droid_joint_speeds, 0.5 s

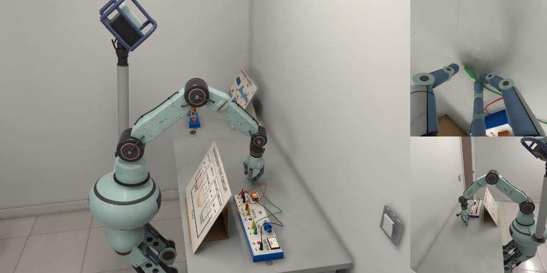R joints 4 39 89 11 49 54, 523 -6 30, -7 14 -99, 39 -91 -16, 28, tips 0 -49 147, 7 5 147, -7 4 147. Torso joints 279. Base. Camera 150 -1453 1054, 9 88 -47, 99 -13 -4

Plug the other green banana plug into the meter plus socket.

[0.24, 0.21, -0.42, 0.47, 0.70, -0.42, 0.80, 0.000, -0.003, -0.002, 0.001, -0.002, 0.001, 0.000, 0.000, 0.000, 0.000, 0.000, 0.000, 0.000]
